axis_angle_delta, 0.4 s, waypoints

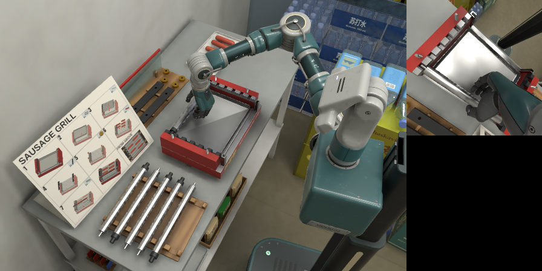R 537 -301 119, 60 -13 -79, -78 11 -61, 33, tips 14 23 124, 21 71 125, 4 71 125, -13 71 122, -27 74 110. Base. Camera 214 621 1196, 18 -58 -79, -95 -30 1

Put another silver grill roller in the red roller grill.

position: -1.8 6.9 3.7; rotation: 0.27 0.96 -0.02 3.0; gripper: 3.3; thumb: 0.0 0.0 0.0; index: 0.0 0.0 0.0; middle: 0.0 0.0 0.0; ring: 0.0 0.0 0.0; little: 0.0 0.0 0.0
base: 0.0 0.0 0.0
